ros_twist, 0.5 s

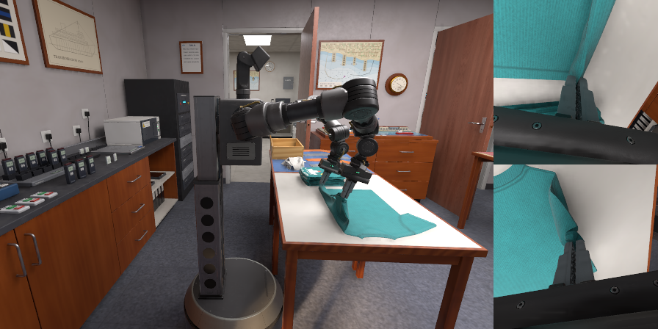R 466 -245 121, -29 1 -96, -96 4 29, 3. L 482 110 48, -34 1 -94, -94 4 34, 4. Base. Camera 78 -1188 509, -1 96 -27, 100 1 0

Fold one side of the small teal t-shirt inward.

right_twist: {linear: {x: -0.019, y: 0.000, z: 0.000}, angular: {x: 0.00, y: 0.00, z: 0.00}}
right_gripper: {position: 0.000}
left_twist: {linear: {x: -0.018, y: 0.000, z: 0.000}, angular: {x: 0.00, y: 0.00, z: 0.00}}
left_gripper: {position: 0.000}
cmd_vel: {linear: {x: 0.015, y: 0.000}, angular: {z: 0.000}}
